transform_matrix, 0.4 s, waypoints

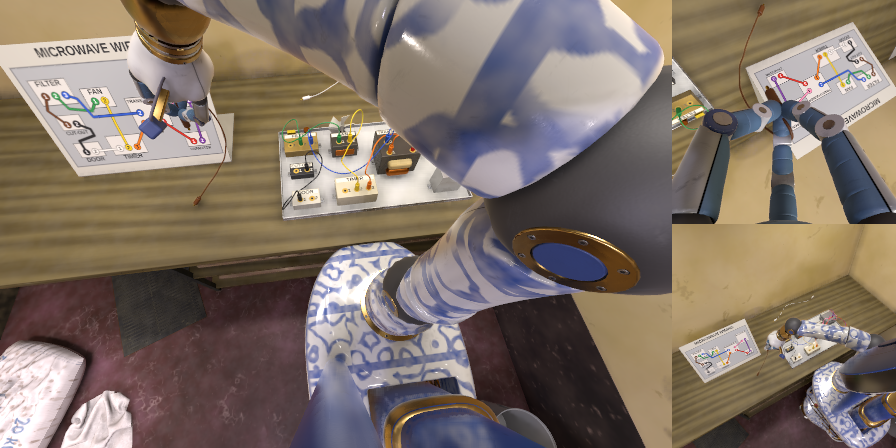R 363 352 1158, 32 45 -83, 56 62 55, 0, tips 0 -12 147, 6 2 149, -5 1 149. Base. Head -7 66. Camera -1 144 1455, 41 -5 -91, -12 -99 0
matrix: -0.761 0.562 0.324 0.363 0.646 0.616 0.451 0.352 0.054 0.553 -0.832 1.158; gripper: 0.000; thumb: 0.000 -0.012 0.147; index: 0.006 0.002 0.149; middle: -0.005 0.001 0.149
base: 0.000 0.000 0.000
head: -0.120 1.149

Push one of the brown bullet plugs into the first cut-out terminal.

matrix: -0.753 0.591 0.290 0.403 0.657 0.658 0.368 0.256 0.027 0.467 -0.884 1.038; thumb: 0.000 -0.005 0.144; index: -0.007 -0.005 0.141; middle: 0.007 -0.004 0.141
